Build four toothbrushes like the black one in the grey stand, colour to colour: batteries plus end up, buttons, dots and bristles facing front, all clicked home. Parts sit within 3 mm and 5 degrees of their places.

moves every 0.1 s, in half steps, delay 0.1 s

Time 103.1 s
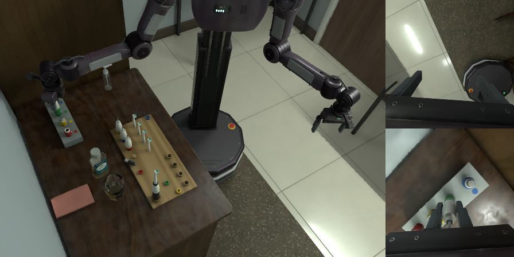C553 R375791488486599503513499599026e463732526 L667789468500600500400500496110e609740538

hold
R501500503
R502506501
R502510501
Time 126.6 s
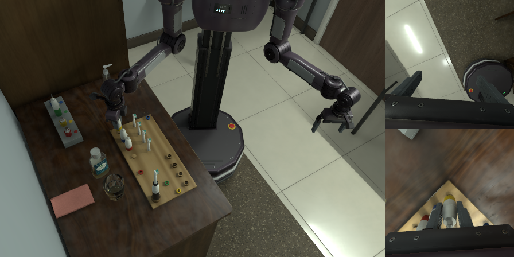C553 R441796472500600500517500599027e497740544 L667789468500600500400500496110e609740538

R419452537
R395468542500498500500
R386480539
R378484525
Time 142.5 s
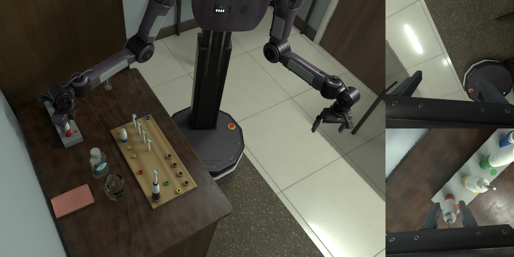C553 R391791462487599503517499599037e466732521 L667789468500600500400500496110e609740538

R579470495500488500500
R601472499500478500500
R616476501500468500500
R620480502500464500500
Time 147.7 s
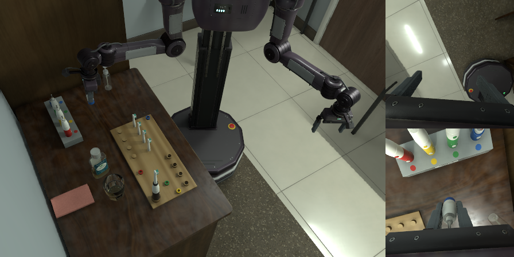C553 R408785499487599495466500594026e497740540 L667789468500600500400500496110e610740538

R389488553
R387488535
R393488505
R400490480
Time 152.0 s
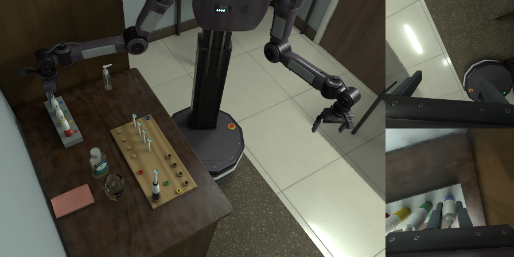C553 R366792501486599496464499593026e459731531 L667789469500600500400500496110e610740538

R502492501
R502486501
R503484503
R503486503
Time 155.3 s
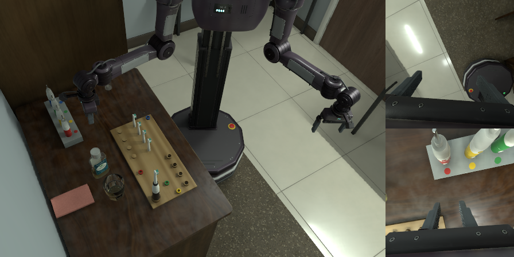C553 R415791471492600497458499591037e486739534 L667789469500600500400500496110e609740538

R587514421500494494500
R587514423500494494500
R589512421501494496500
R589512421501494496500
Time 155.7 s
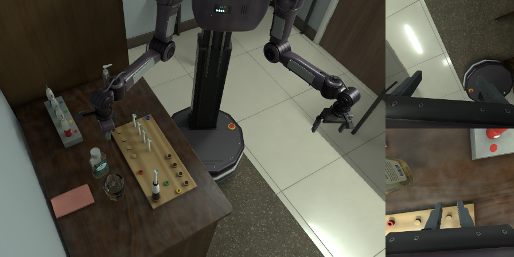C553 R435795453496600498454499589030e486739531 L667789468500600500400500496110e609740538

R587512421500494496500
R585514422500494496500
R581512427
R573510434501498498500
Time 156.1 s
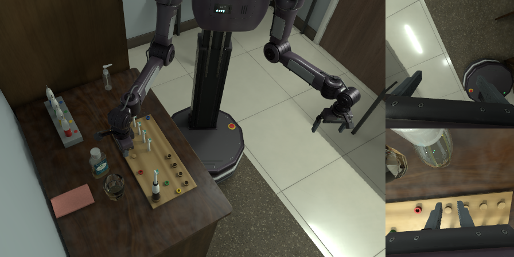C553 R455798436498600500450499586030e487738521 L667789468500600500400500496110e609740538

R559512448501498498500
R543516461499498497500
R528516479
R514514491
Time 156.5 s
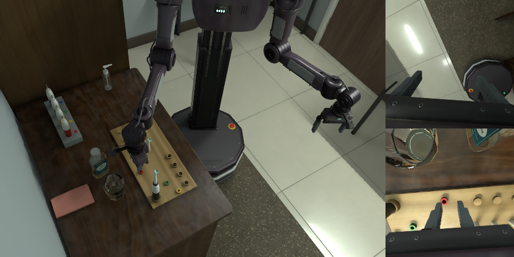C553 R468801424499600500448499586030e488735511 L667789468500600500400500496110e609740538

hold
hold
R499500502
hold
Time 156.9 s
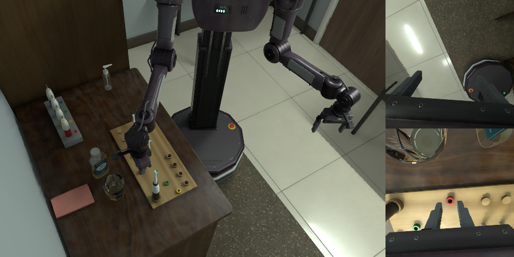C553 R470803422500600500448500586030e489734510 L667789469500600500400500496110e609740538

R499500502
R499508502
R499518502
R499524502
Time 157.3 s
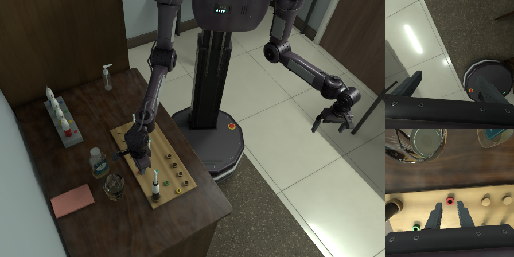C553 R470804422500600500448500586030e489734510 L667789468500600500400500496110e609740538

R499526502
R499518502
R499510502500498500478
hold
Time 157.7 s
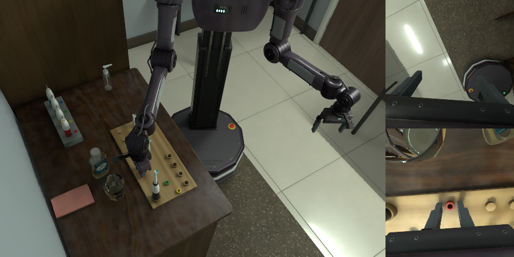C553 R470810422500600500448500586030e489733508 L667789468500600500400500496110e609740538

R499500502500500500500
hold
hold
hold
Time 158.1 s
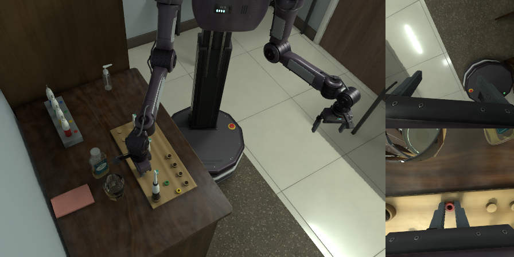C553 R470810422500600500448500585018e489733508 L667789468500600500400500496110e609740538

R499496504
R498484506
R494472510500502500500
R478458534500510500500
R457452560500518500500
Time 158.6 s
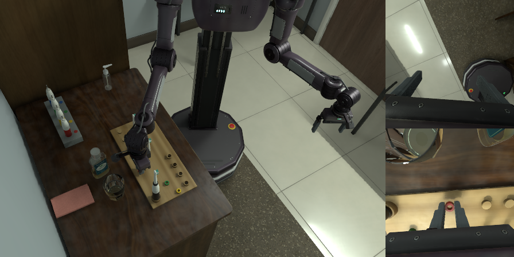C553 R469806424500600500449500586018e489734510 L667789468500600500400500496110e609740538

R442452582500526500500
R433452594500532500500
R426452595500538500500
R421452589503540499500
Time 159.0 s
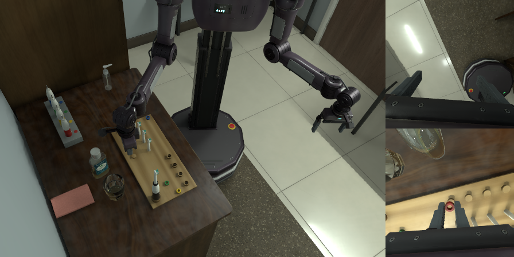C553 R455795442500600499468501595019e489738524 L667789469500600500400500496110e609740538

R414452580503542499500
R404450569502546501500e486500514
R394448555502546501500e474498494
R389448542500546500500e455492478
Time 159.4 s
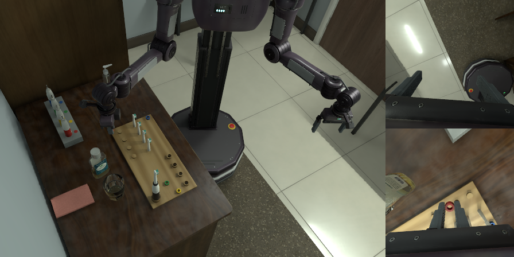C553 R436785458500600500501500600018e487739532 L667789468500600500400500496110e609740538

R385450525500544500500e440486466
R383452512500540500500
R388454505500534500500
R395456504499530502500
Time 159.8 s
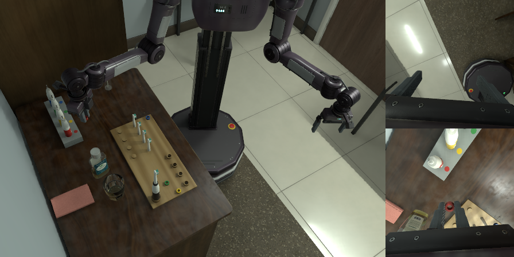C553 R410774462501600500532500595018e476736525 L667789468500600500400500496110e609740538

R411466503501522503500
R432478503499514502500
R458494503499510502500
R480504503
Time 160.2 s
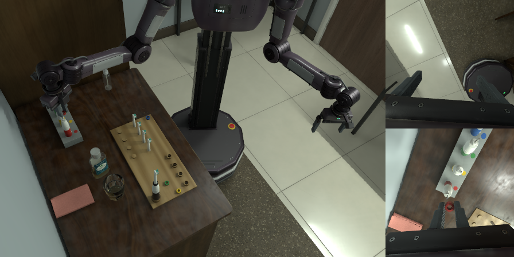C553 R392768462500600500547500589018e463730517 L667789468500600500400500496110e609740538

R493504502
hold
hold
R504510501
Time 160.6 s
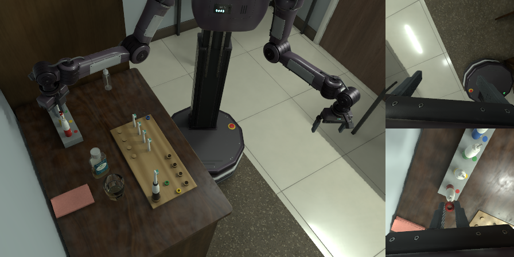C553 R390769462500600500548500588018e461729516 L667789468500600500400500496110e609740538

R506522502
R506528502
R503526503
R501516503497502501500
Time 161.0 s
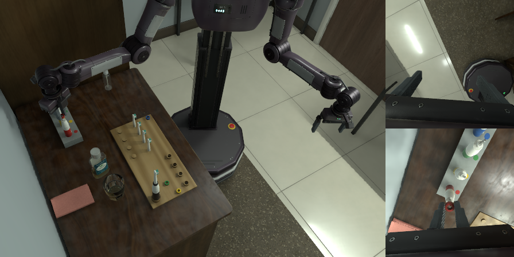C553 R391774462500600500547500588018e462729516 L667789468500600500400500496110e609740538

R501508503
R501504503500500500500
R501504503
R502504501
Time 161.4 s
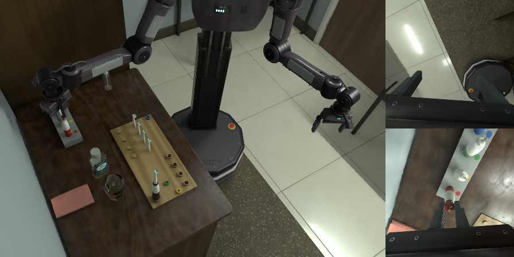C553 R391777462500600500548500588018e463730516 L667789469500600500400500496110e609740538

R502504501
hold
hold
hold
R501502503
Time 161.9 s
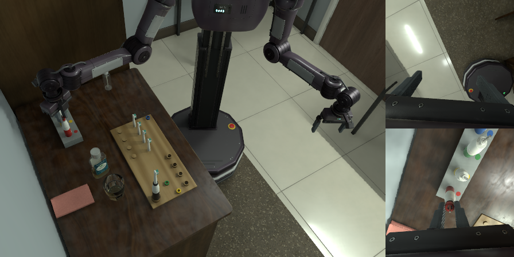C553 R391778462500600500548500588018e463730516 L667789468500600500400500496110e609740538

R501506503
hold
R502502501500500500515
R502500501500500500512
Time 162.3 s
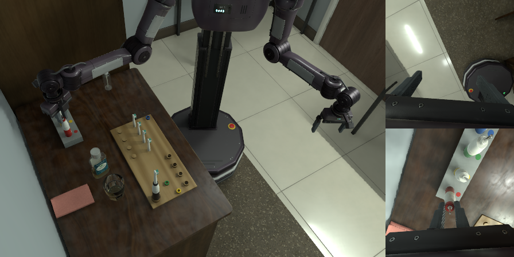C553 R391779462500600500548500588018e463730516 L667789468500600500400500496110e609740538

hold
hold
hold
hold
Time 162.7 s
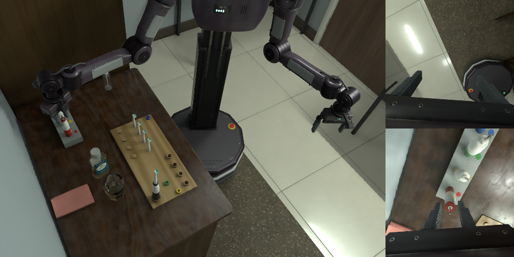C553 R391779462500600500548500588030e463730516 L667789468500600500400500496110e609740538

R504496501
R512492498
R525486491
R548484482499494502500
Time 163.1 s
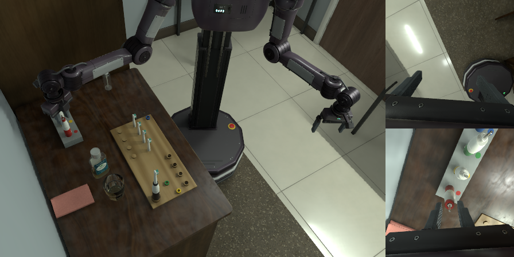C553 R392778461500600500548500588030e463730516 L667789468500600500400500496110e609740538

R571486474499488502500
R592498470502480501500
R605512469501472503500
R611522469501466503500
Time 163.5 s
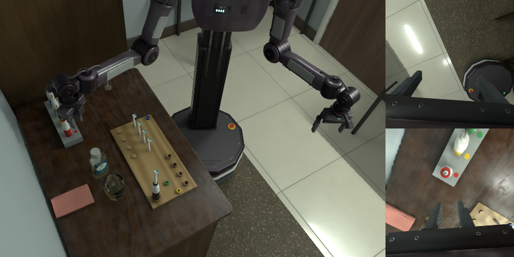C553 R409777455499600500537500593030e470733519 L667789468500600500400500496110e609740538

R613522470501462503500
R612522467501458503500
R611522464501454503500
R608522461499452502500
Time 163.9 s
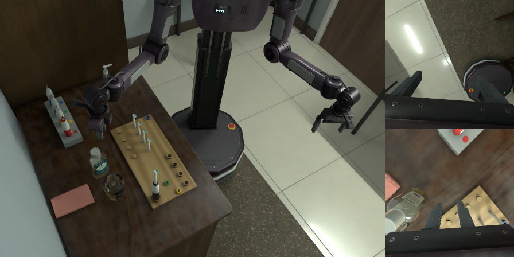C553 R434782448496600500508500600030e480737525 L667789469500600500400500496110e609740538

R608522457499452504500
R606524454499452504500
R604524451499450504500
R602522444499448504500
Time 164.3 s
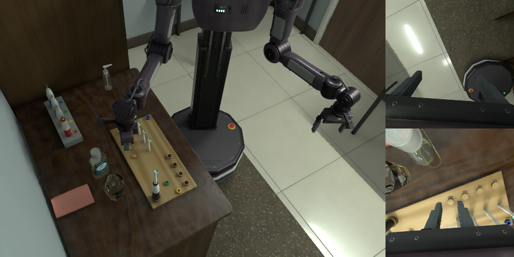C553 R458788438493600498471500596030e484738527 L667789468500600500400500496110e609740538

R599522440497450503500
R596522437497452503500
R595522434497454501500
R594520432497458501500
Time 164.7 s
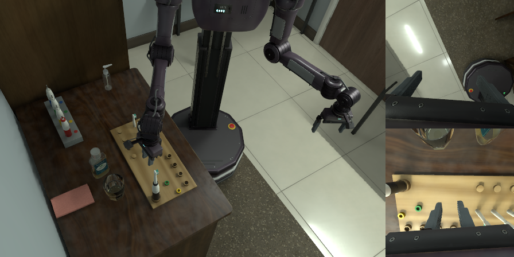C553 R480793424491599494437499578030e487737520 L667789468500600500400500496110e609740538

R592520431497460501500
R586520435496466500500
R579518441496472500500
R563518454497478501500
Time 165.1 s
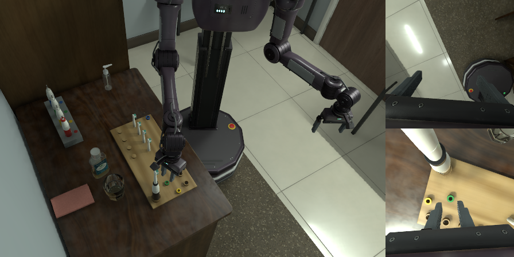C553 R500798409492599490418499557030e491733506 L667789468500600500400500496110e609740538

R546518466498486499500
R527518481498492499500
R512514492498496499500
R503508499
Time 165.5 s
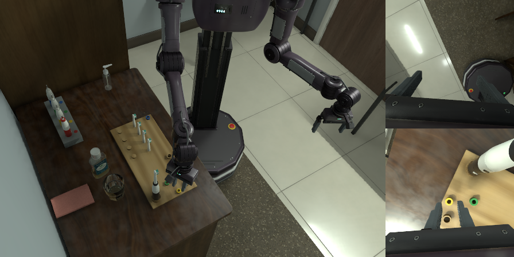C553 R509803403492599489413499549030e496727496 L667789468500600500400500496110e609740539

hold
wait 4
R497498503
R497498503500498500500
R497498503
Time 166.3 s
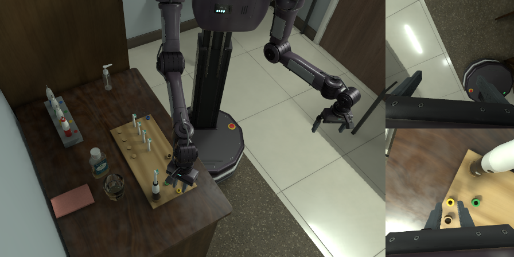C553 R509803402493599488412500548030e496727496 L667789468500600500400500496110e609740538

hold
hold
R499508502
R499518504
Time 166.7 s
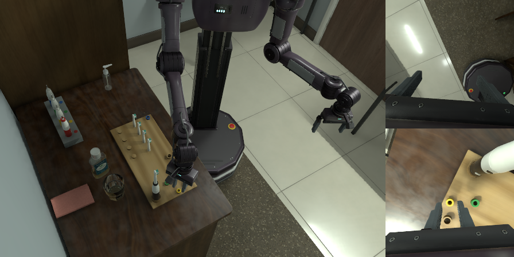C553 R509803402493599488412500548030e496727496 L667789468500600500400500496110e609740538

R499524504
R497524501
R497518501
R499510502498500499478
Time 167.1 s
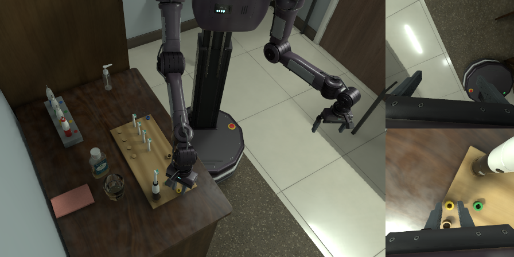C553 R509809402493599488412499548030e497725494 L667789468500600500400500496110e609740538

hold
hold
hold
hold
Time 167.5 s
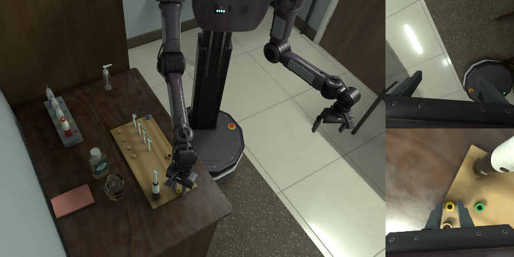C553 R509810402493599487412500548022e497725494 L667789469500600500400500496110e609740538

hold
R497496503
R494486504
R488474508500502500500
R468464522500508500500
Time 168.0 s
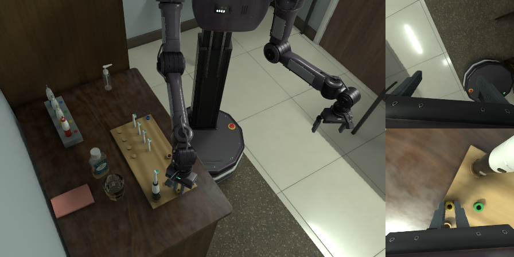C553 R509809402493599487412500548018e497726495 L667789468500600500400500496110e609740538

R442458537500514500500
R415460550500522500500
R402462558503528499500
R394464561502532501500
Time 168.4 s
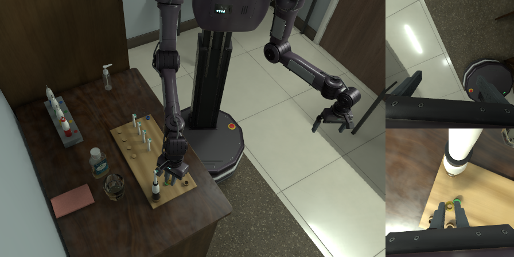C553 R497801409492599488417500556018e491732505 L667789469500600500400500496110e609740538

R394466561500536500500
R395466564500538500500
R395464564502540501500
R395464564502542501500
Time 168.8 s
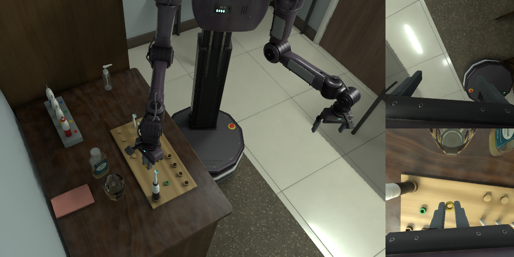C553 R474793422490599490435501576018e486737518 L667789468500600500400500496110e609740538

R396464562500544500500
R396464562500544500500
R396464562502544501500
R396464562502546501500
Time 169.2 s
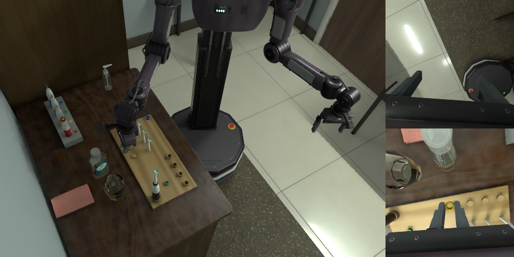C553 R451785436488599494463501593018e482738526 L667789468500600500400500496110e609740538

R398464563502546501500
R398464563500544500500
R398464563500542500500
R398464563501542503500e470492499
